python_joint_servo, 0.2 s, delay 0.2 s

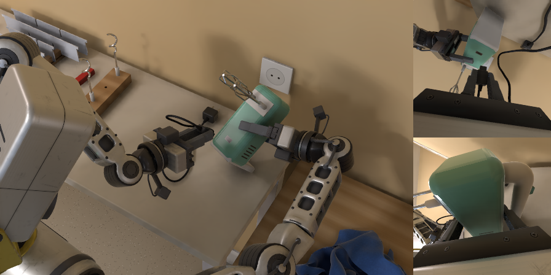R joints 75 29 -48 42 -50 91 -24, 589 -145 129, -4 97 -25, 60 -17 -78, 79. L joints 139 -6 -124 115 -140 71 -32, 482 -79 170, 96 -21 -18, 17 96 -23, 23. Torso joints 295. Camera -115 -517 972, 55 39 -74, 59 -81 1
right.servo_j([1.309, 0.504, -0.832, 0.736, -0.867, 1.584, -0.426])
right.gripper.move(0.079)
left.servo_j([2.431, -0.107, -2.170, 2.011, -2.439, 1.234, -0.550])
left.gripper.move(0.023)
torso.move(0.295)

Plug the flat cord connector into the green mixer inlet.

right.servo_j([1.305, 0.506, -0.832, 0.740, -0.861, 1.592, -0.410])
right.gripper.move(0.069)
left.servo_j([2.505, -0.133, -2.174, 1.974, -2.390, 1.090, -0.796])
left.gripper.move(0.013)
